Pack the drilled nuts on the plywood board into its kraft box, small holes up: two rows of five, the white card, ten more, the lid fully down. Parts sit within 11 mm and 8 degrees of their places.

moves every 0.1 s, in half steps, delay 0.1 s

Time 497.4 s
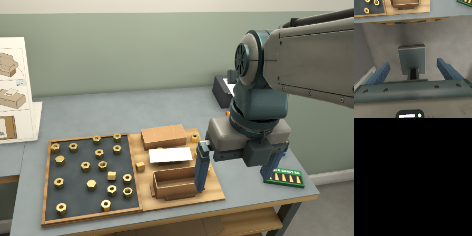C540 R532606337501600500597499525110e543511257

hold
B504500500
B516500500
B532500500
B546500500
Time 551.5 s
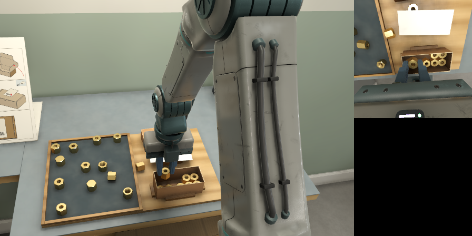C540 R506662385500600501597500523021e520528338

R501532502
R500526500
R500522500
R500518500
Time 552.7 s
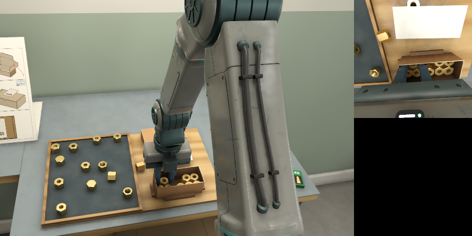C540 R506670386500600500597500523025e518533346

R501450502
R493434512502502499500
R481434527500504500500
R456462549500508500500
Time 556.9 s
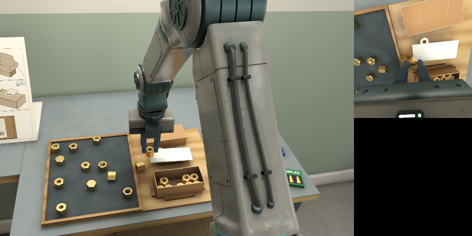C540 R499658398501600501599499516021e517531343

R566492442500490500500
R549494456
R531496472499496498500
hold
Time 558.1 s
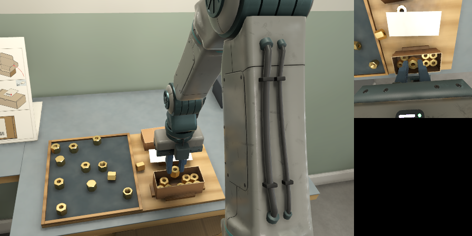C540 R512661387501600500597499523021e523528340

R494534500
R489524497
R482512495
R480504496
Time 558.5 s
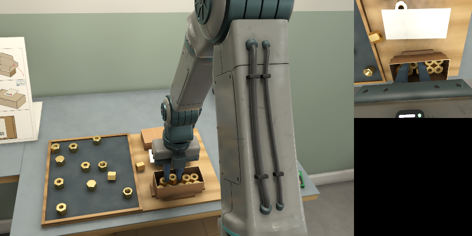C540 R511669387501600500597499523021e520533345

R484500496
hold
hold
hold
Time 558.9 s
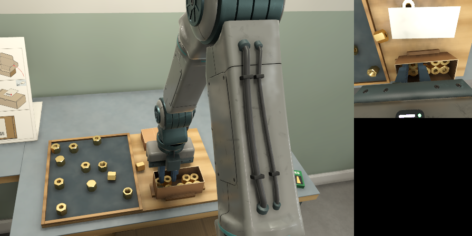C540 R508669386501600500597499523021e518533345

R500500500500500500510
hold
hold
hold
R500486500
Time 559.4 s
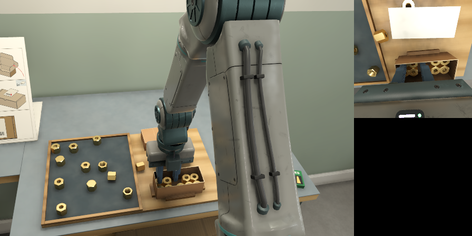C540 R508669386501600500597499523031e519533345

R500462500
R486442502500502500500
R464434507500508500500
R436452511500514500500
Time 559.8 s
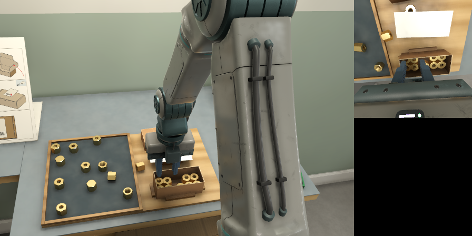C540 R505659387501600501598499520031e518528338

R412484514498520501500
R398510516498524501500
R393520518500526500500
R392522516500526500500
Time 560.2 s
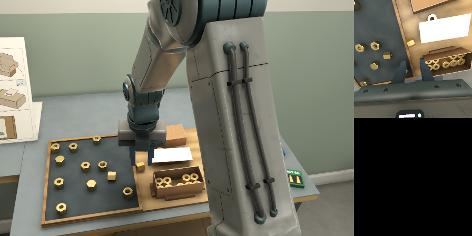C540 R488658390501600500600499506031e511530338

R392522516501526502500
R393524518501526502500
R395522517502524499500
R408520513500520500500
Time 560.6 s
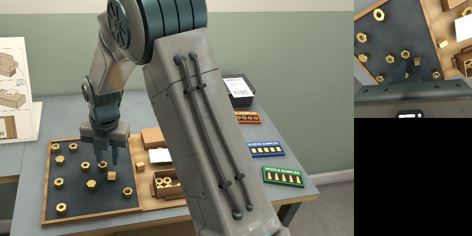C540 R465663393500600500599500487031e496538341

R430516511501516502500
R459508508501512502500
R482502503
R496500501
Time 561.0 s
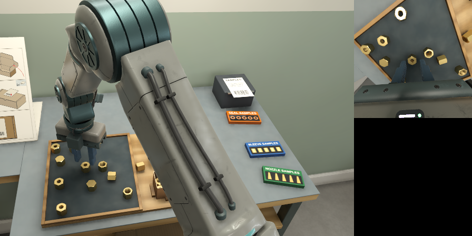C540 R452666396501600500597499477031e486545342

hold
hold
R500510500
R500522500
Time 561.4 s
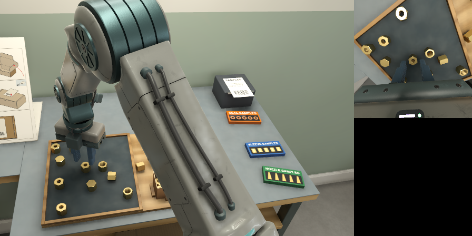C540 R452666396500600500597500477031e486545342

R500526500
R500522500
hold
hold
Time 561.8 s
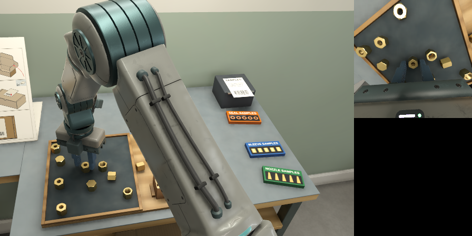C540 R452671396500600500597500477031e485548344

hold
hold
R500500500500500500485
hold
hold
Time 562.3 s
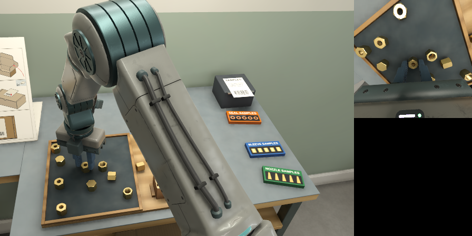C540 R452671396500600500597500477021e485548344

R502500499500500500491
R504488499500498500500
R510466499
R534456496500494500500
R572464491500486500500
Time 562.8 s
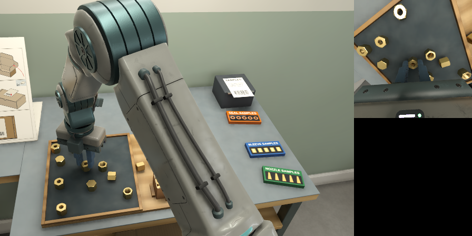C540 R453668396500600500598500478021e486546343

R599474489500478500500
R607480486500478500500
R606482485499478498500
R608482484499478498500
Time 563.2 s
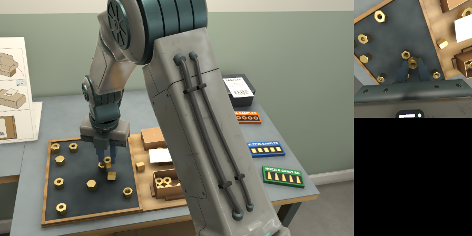C540 R473661393500600501600500492021e501535340

R609480486500476500500
R609480486500476500500
R609482486499478498500
R607482486499478498500
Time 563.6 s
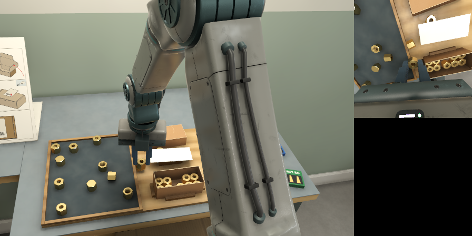C540 R493658390500600501600500508021e512529338

R593490489500480500500
R570506491500486500500
R540514494499492498500
R516510497
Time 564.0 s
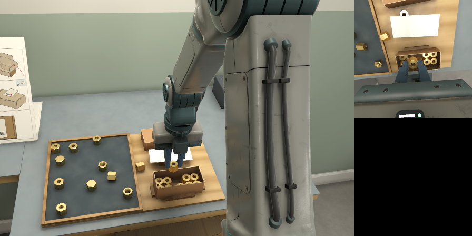C540 R512656387500600501598500521021e523526336

hold
hold
hold
R499520502
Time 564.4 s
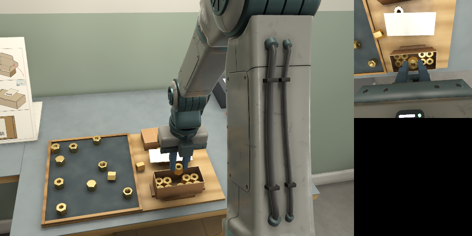C540 R514657387501600501597499523021e524526337

R499540504
R499548504
R499540502
R500532500501500502500
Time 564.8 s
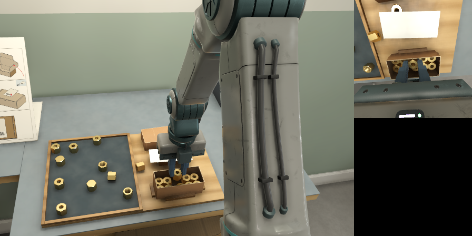C540 R514665388501600500597499523021e523530342

R502526499
hold
R500504500
hold
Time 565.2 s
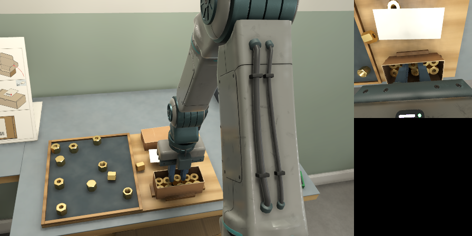C540 R514669387500600500597500523021e523533346

hold
R502500499500500500539
hold
R500500500
hold
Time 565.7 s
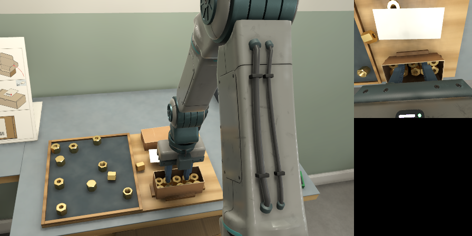C540 R514669387500600500597500523054e523533346

R500496500
R500474500
R501454502500502500500
R502454508500514500500
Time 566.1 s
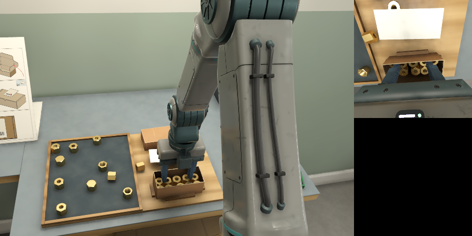C540 R514668388500600500597500523060e523532345

R506468513500528500500
R505484517500536500500
R508494519500538500500
R508500519500540500500
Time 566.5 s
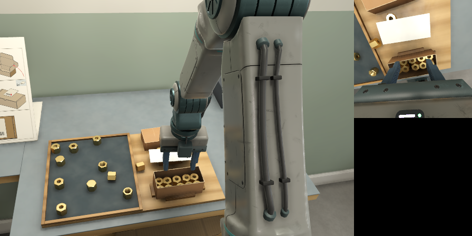C540 R515660390500600501600500506060e523528340

R508502519498540501500
R505500517500538500500
R508500519500538500500
R508500519500538500500
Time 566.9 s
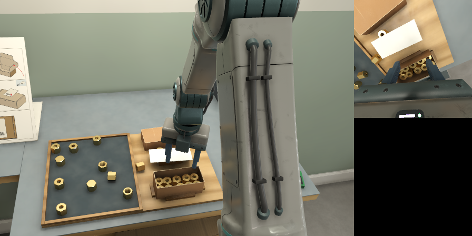C540 R517660394500600500597500474060e520530342

R506500519500538500500
R507500517500538500500
R505500517500540500500
R508500519500538500500
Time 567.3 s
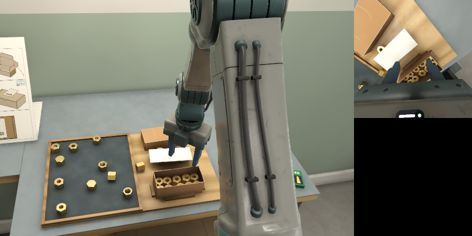C540 R518660397500600500588500452060e519531343

R508500519500538500500
R508500519500538500500
R508500519500538500500
R506500519500538500500
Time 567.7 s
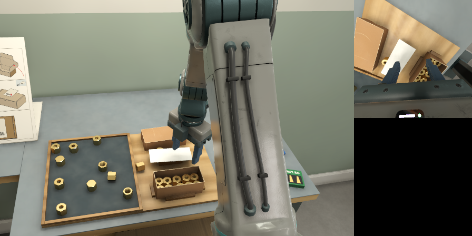C540 R520660402500600500568500427060e516534346

R508500519500540500500
R505500517500538500500
R508500519500538500500
R508500519500538500500
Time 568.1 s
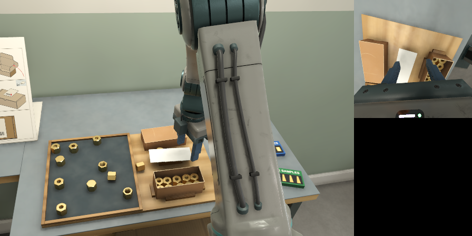C540 R521660405500600500548500412060e514535347

R508502519502538499500
R505512515502534499500
R504520513500528500500
R505516509500516500500
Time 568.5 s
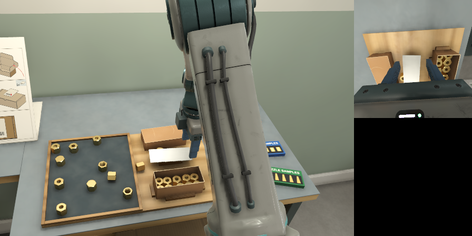C540 R523661409501600500523500403060e512538349

hold
hold
hold
R500512500
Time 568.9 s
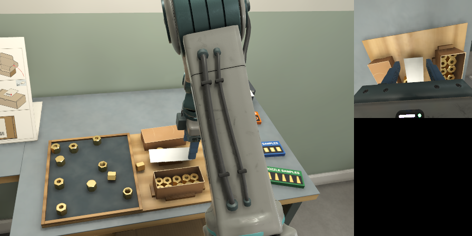C540 R523663410501600500516500401060e511540351

R499524498
R499528498
R499524498
R500514500
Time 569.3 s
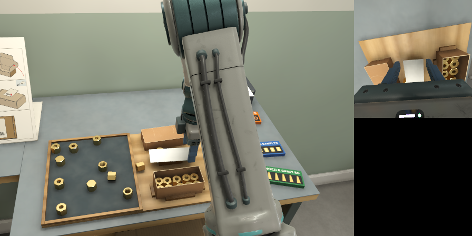C540 R523667410501600500516500401060e511542352

hold
hold
hold
R499500498500500500486
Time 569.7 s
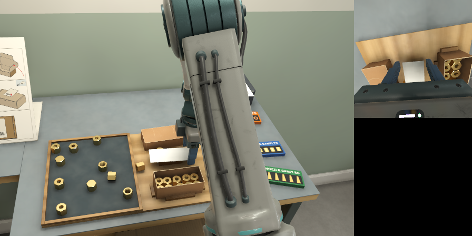C540 R523669410501600500516500401060e511543353

hold
R500500500
R500500500500500500496
R500490500
R499472498499500498500
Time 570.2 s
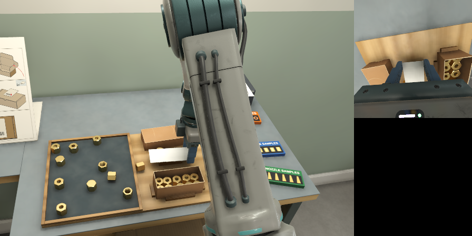C540 R523668409501600500516500401049e511542353

R504458484502498491500
R507454462503496482500
R510458445505494475500
R511462438504492472500
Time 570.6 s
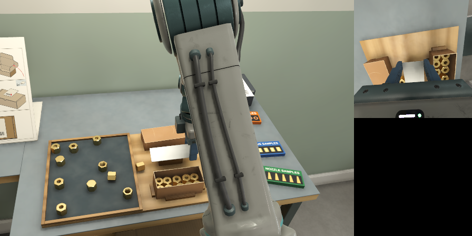C540 R524660404509600502518501402049e508538347

R510470445505492474500
R510476457504494478500
R506486471502498485500
R502494487
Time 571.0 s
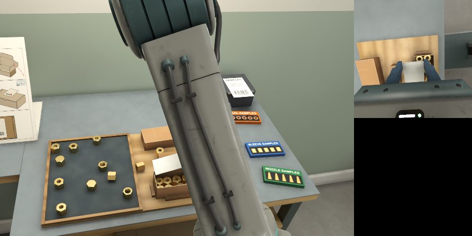C540 R526654394525597506523500403049e498532334

hold
hold
hold
R502500487
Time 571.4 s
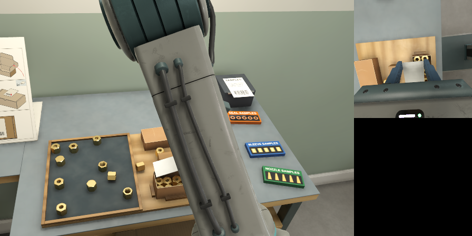C540 R526654393527596506523500403049e496532332

R507500475
R508502470
R507506475
R504512486
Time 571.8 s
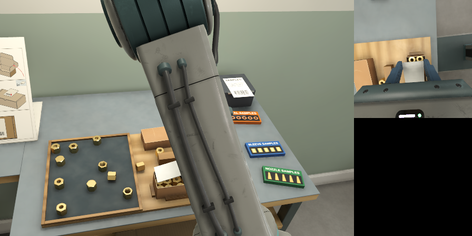C540 R527654388527596506523500403049e497530330

R503518495
R500522500
R500526500
R500526500
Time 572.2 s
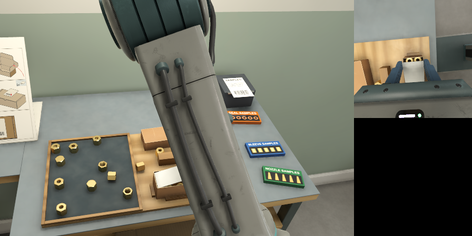C540 R527658387527596506523500403049e496531332

R500524500
R500514500
hold
R500500500
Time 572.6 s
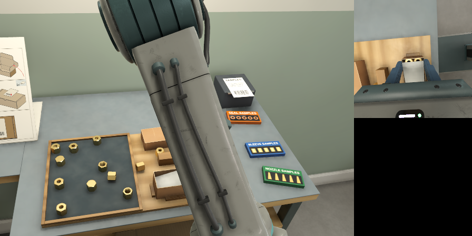C540 R527662387527596506523500403049e495534335

hold
R500500500500500500510
R500500500500500500509
hold
hold
